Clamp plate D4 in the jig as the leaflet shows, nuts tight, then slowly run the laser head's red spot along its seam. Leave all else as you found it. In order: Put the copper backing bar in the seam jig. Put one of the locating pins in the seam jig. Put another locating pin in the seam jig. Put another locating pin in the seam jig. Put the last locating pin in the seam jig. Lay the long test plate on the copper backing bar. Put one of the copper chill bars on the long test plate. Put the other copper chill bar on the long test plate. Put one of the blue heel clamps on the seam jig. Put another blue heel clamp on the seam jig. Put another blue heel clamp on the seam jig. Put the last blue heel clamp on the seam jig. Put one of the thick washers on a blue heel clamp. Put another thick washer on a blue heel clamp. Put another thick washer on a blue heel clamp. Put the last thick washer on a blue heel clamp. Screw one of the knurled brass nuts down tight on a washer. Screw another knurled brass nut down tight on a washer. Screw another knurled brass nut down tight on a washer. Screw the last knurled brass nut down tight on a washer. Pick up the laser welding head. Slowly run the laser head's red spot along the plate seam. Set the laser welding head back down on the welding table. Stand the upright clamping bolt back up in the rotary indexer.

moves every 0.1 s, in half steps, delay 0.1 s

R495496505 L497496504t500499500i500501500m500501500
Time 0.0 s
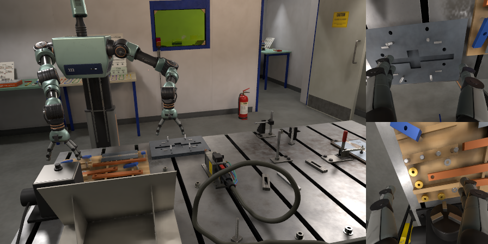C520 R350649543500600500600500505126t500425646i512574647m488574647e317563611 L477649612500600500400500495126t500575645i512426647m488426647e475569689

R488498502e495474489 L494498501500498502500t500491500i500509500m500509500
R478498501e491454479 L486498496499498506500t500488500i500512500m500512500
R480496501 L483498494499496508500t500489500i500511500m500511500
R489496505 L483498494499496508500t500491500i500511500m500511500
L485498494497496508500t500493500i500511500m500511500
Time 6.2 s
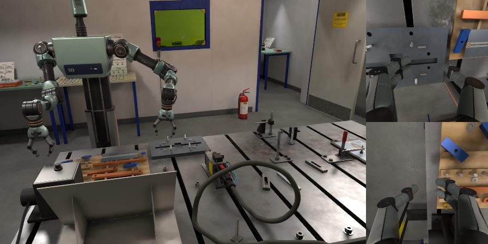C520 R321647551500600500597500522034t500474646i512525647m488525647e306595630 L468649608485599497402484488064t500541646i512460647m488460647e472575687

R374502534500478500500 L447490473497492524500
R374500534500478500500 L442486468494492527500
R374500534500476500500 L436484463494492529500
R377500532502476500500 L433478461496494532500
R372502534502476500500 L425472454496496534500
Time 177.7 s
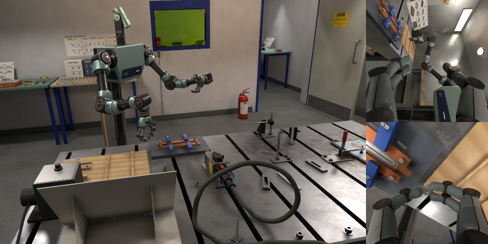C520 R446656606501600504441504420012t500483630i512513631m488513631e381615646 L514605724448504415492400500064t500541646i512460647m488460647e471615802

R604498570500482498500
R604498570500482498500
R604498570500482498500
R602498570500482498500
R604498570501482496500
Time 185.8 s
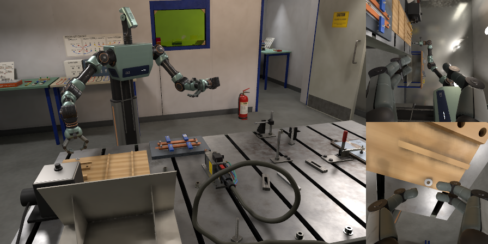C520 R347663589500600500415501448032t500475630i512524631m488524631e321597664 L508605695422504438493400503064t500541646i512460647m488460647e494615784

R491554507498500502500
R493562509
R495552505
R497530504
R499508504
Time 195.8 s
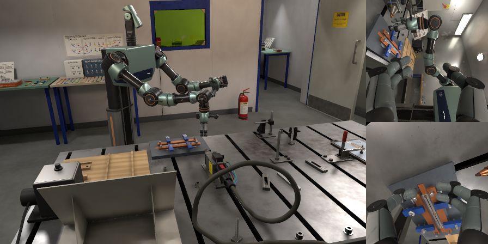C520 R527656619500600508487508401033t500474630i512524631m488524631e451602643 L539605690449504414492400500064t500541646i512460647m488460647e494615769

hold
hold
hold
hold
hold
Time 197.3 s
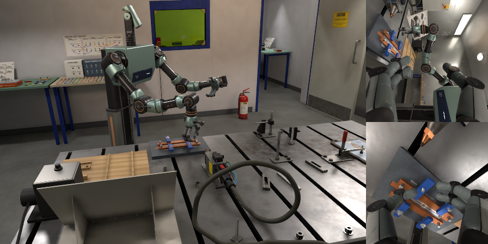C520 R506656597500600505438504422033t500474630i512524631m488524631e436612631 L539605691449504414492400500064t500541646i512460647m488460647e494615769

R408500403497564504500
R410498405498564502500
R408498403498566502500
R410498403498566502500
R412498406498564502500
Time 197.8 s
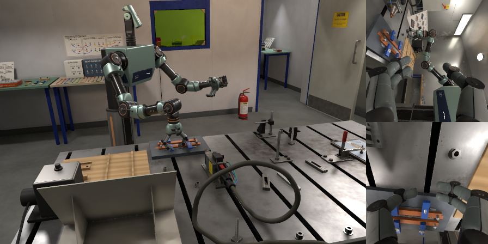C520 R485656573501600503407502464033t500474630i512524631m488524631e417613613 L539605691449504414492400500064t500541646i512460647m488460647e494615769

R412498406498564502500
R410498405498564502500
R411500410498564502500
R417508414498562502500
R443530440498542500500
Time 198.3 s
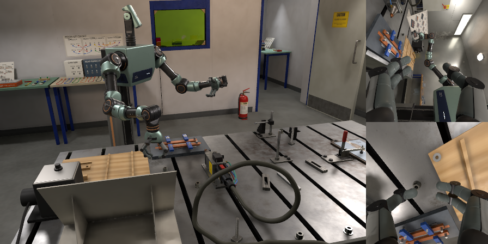C520 R459656545500600501404500529033t500474630i512524631m488524631e401604599 L539605691449504414492400500064t500541646i512460647m488460647e494615769

R468544468498520500500
R485534490
R496510501498502500500
hold
hold
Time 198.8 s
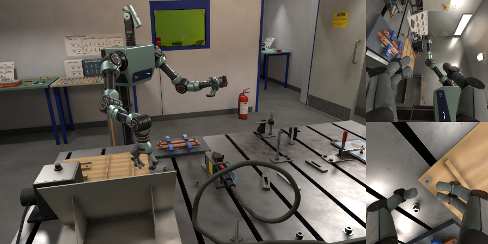C520 R450664535500600501413500549033t500474630i512524631m488524631e400602597 L539605691449504414492400500064t500541646i512460647m488460647e494615769

hold
R500498502
R502512502
R501540504498498502500
R501556504
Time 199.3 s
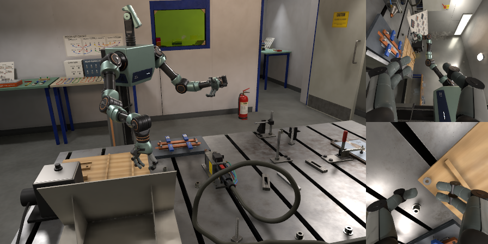C520 R450665535500600500413500549033t500474630i512524631m488524631e400602597 L539605691449504414492400500064t500541646i512460647m488460647e494615769

R499556504
R499538504
R499516504
hold
R498498502m500501500
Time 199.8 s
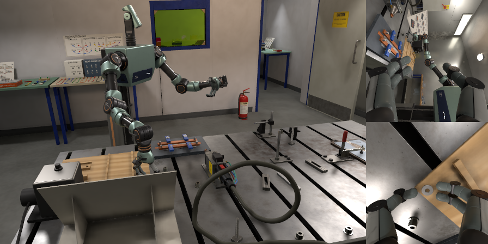C520 R451676536499600500412500548033t500474630i512524631m488524631e404604599 L539605691449504414492400500064t500541646i512460647m488460647e494615769

hold
Rt500507500i500495500m500495500
Rt500506500
Ri500495500
Rt500502500i500495500m500495500
Rt500502500i500495500m500495500
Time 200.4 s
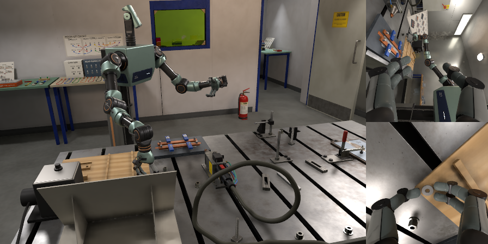C520 R451676536500600499412500548023t500480630i512520631m488519631e404604599 L539605691449504414492400500064t500541646i512460647m488460647e494615769

Ri500495500m500495500
Rt500503500i500495500m500495500
Rt500504500i500495500m500495500
Rt500504500i500495500m500495500
Rt500500499i500499499m500499499
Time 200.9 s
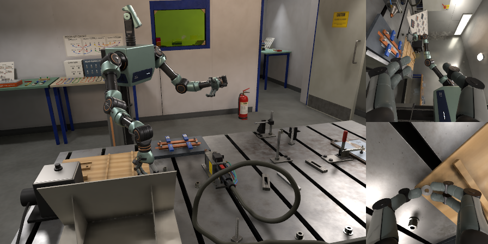C520 R451676536500600499412500548015t500482630i512514631m488514631e404604599 L539605691449504414492400500064t500541646i512460647m488460647e494615769

Rt500501498i500498498m500498498
hold
Rt500504499i500497499m500497499
hold
hold
hold
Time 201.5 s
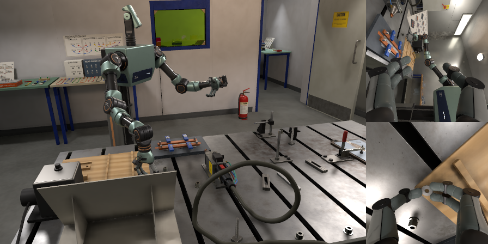C520 R451676536500600499412500548013t500483629i512513631m488513631e404604599 L539605691449504414492400500064t500541646i512460647m488460647e494615769

R500468502500498500500m500496498
R499436504
R505408511500494498500
R513400526500488498500
R539428558500486498500
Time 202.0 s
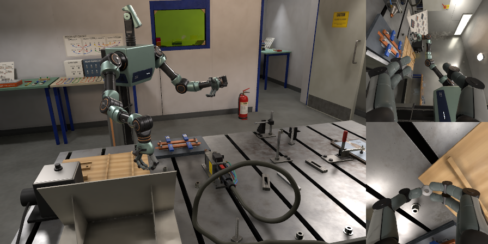C520 R452665537500600499411500546012t500483630i512512631m488512631e400603598 L539605691449504414492400500064t500541646i512460647m488460647e494615769

R563468589500488498500
R577492603500488498500
R577498605500486498500
R579498607501486496500
R575498607501488496500
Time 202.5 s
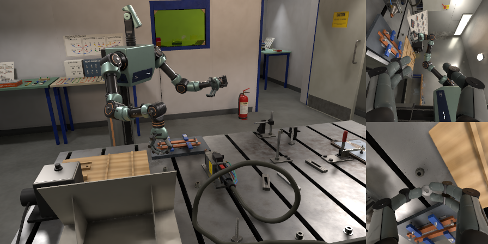C520 R469656561502600499406503533012t500483630i512512631m488512630e403611606 L539605691449504414492400500064t500541646i512460647m488460647e494615769

R575500605500488498500
R573500602500488498500
R575498603498488498500
R575498603498488498500
R577500605499488496500
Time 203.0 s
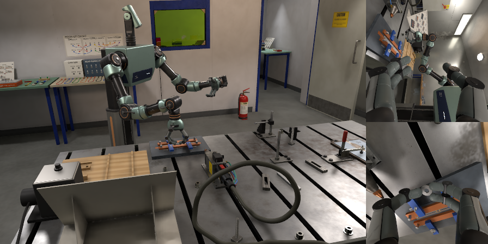C520 R490656589505600498403505522012t500483630i512512631m488512630e418619624 L539605691449504414492400500064t500541646i512460647m488460647e494615769

R570506598501488496500t500504497m500498499
R549526569500490498500
R525542538
R508534515
hold
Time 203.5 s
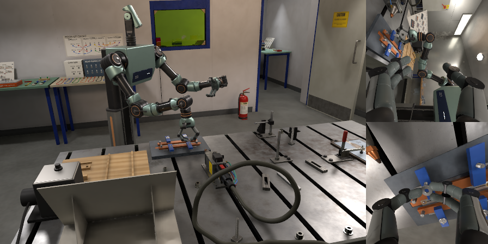C520 R503662608506600499401507515012t500483630i512512631m488512630e429620642 L539605691449504414492400500064t500541646i512460647m488460647e494615769

hold
hold
R498498502
hold
hold
R500498502
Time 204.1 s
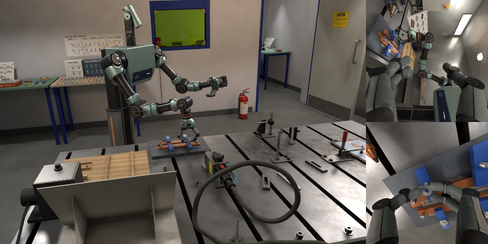C520 R504663608507600499401507515012t500483630i512512631m488512630e429621643 L539605691449504414492400500064t500541646i512460647m488460647e494615769

hold
hold
hold
R499498496
R499500492500500498500
R499502494
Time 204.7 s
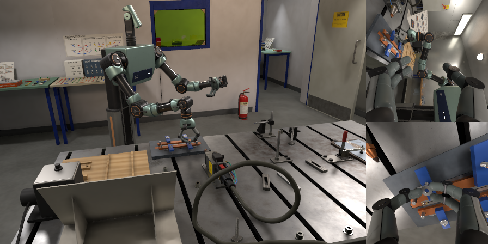C520 R504663608507600499401507515012t500483630i512512631m488512630e430621643 L539605691449504414492400500064t500541646i512460647m488460647e494615769

R498502498
R498504500
R498504500
R498506502
R498506502
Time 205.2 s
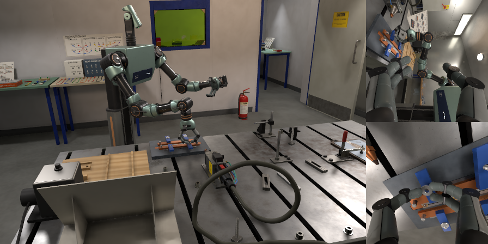C520 R504664607508600499401508515012t500483630i512512631m488512630e429621642 L539605691449504414492400500064t500541646i512460647m488460647e494615769

R498510502
R498514500
hold
hold
hold
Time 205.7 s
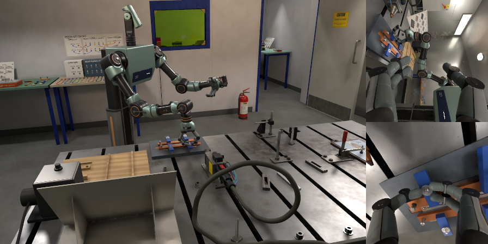C520 R504667607508600499401508515012t500483630i512512631m488512630e429621642 L539605691449504414492400500064t500541646i512460647m488460647e494615769

Rt500502499i500499500m500499500
Rt500500501i500499500m500499500
Rt500498500i500502500m500502500
R498494500t500497500i500503500m500503500
R498476502t500495500i500505500m500505500
R498456502t500492500i500510500m500509500
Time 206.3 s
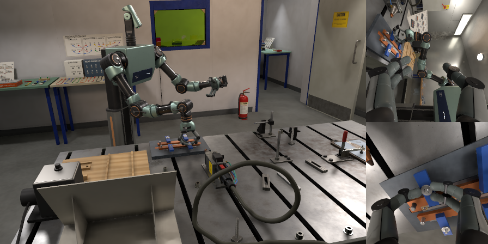C520 R504667607508600499401508515015t500481630i512513631m488514631e429621642 L539605691449504414492400500064t500541646i512460647m488460647e494615769

R498444500t500495500m500509500
R498448500
R498466500m500503500
hold
hold
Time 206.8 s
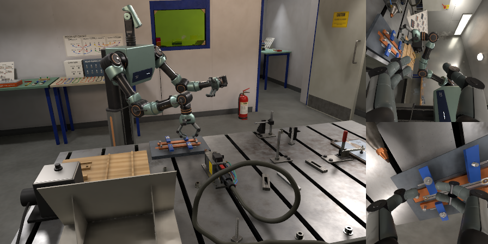C520 R504656607508600499401508515031t500475630i512523631m488523631e431620642 L539605691449504414492400500064t500541646i512460647m488460647e494615769

R498498500
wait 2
B496498496
B486492487
B472485474
B461479463
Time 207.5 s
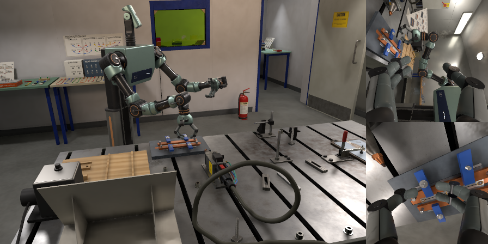C520 R498656604507600498402507518031t500475630i512523631m488523631e427619641 L536606688447503415493400501064t500541646i512460647m488460647e492615767

R484494498 B454476456
B454476456
B460480463
B472486473
B488494487
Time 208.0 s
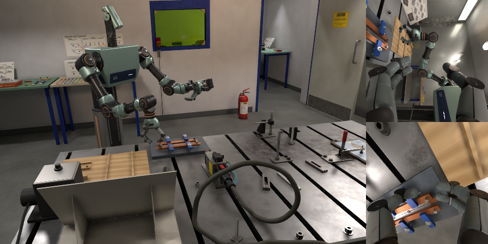C520 R452655592508600498405508532031t500475630i512523631m488523631e390620639 L501604669435504424492400501064t500541646i512460647m488460647e473615754

hold
hold
hold
hold
hold
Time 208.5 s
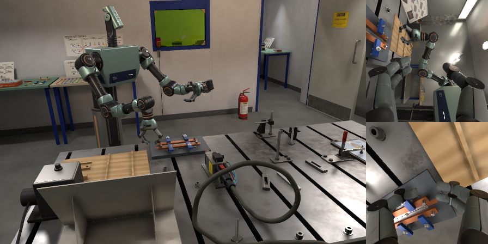C520 R452656591507600497406507533031t500475630i512523631m488523631e385619639 L502605667434504425493400502064t500541646i512460647m488460647e471615752

hold
hold
hold
hold
R469498476498460502500
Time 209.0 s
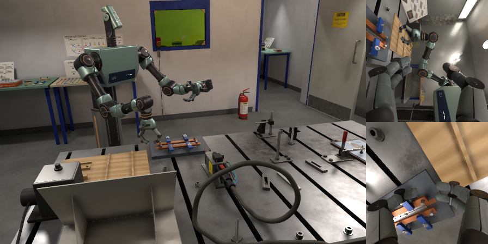C520 R451656591507600497406508533031t500475630i512523631m488523631e385619639 L500605668434504425492400502064t500541646i512460647m488460647e471615752

R438498451494420503500
R423498439494404503500
R422498437493400505500
R426498438495400505500
R426498438495398505500
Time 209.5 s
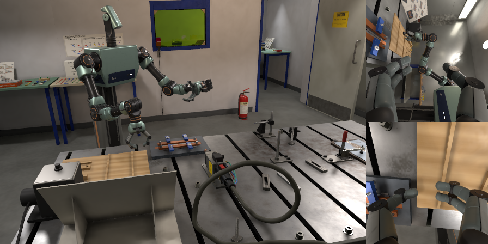C520 R435656578506600497408504460031t500475630i512523631m488523631e374620629 L500605668434504425492400502064t500541646i512460647m488460647e471615752

R425498440495398505500
R425498442495398505500
R425498440495398505500
R427498440496400503500
R425498440496398503500
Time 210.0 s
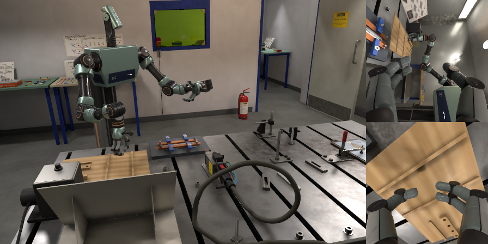C520 R416656561503600497478498402031t500475630i512523631m488523631e358616616 L500605668434504425492400502064t500541646i512460647m488460647e471615752

R423498439497396506500
R425498440497398506500
R427498440497400506500
R427498440497400506500
R431498442497402506500
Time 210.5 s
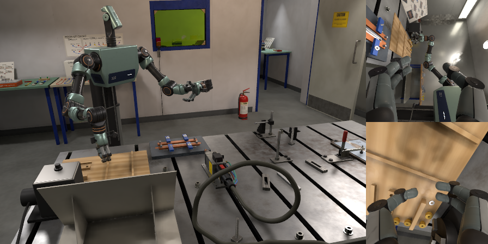C520 R396656544501600497566497425031t500475630i512523631m488523631e344609606 L500605668434504425492400502064t500541646i512460647m488460647e471615752

R432500447497402506500
R438506451499406504500
R452524463499432504500
R471544478500462502500
R487536492
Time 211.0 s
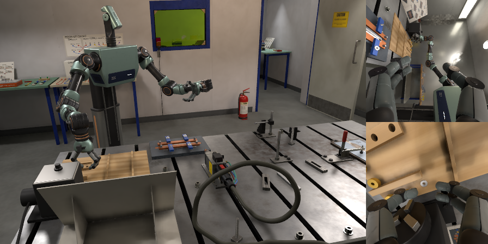C520 R381660531500600497600500491031t500475630i512523631m488523631e339602601 L500605667434504425492400502064t500541646i512460647m488460647e471615752

R496514499
hold
hold
hold
hold
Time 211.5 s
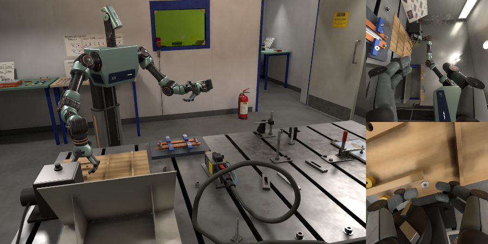C520 R380664530500600497600500493031t500475630i512523631m488523631e341602601 L500605668434504425492400502064t500541646i512460647m488460647e471615752

R495516493
R490534485498498500500
R492540487
R493538491
R498534498
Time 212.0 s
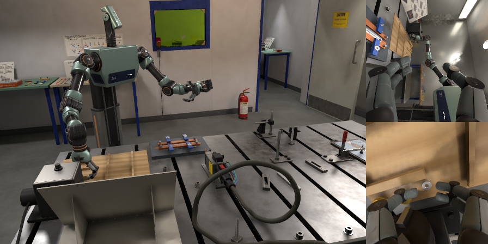C520 R378671527500600497600500494031t500475630i512523631m488523631e344602601 L500605667434504425492400502064t500541646i512460647m488460647e471615752

R498532500
R498520502
hold
hold
R499500504500500502500i500501500
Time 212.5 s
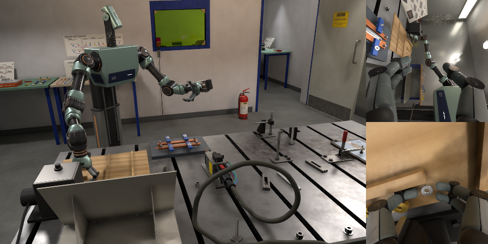C520 R378676526500600496600500494031t500475630i512523630m488523631e348602601 L500605668434504425492400502064t500541646i512460647m488460647e471615752

Rt500501500
hold
Rt500505500i500497501m500496500
Rt500505500i500496501m500495500
Rm500495500
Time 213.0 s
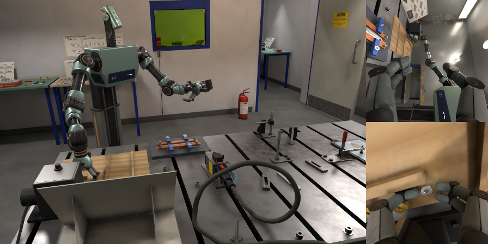C520 R378676527499600496600500494027t500478630i512522630m488522631e348602601 L500605668434504425492400502064t500541646i512460647m488460647e471615752

Rt500503500i500496501m500495500
Rt500502500i500495500m500495500
Rt500503500m500495500
Rt500503500i500495500m500495500
Rt500503500i500496501m500495500
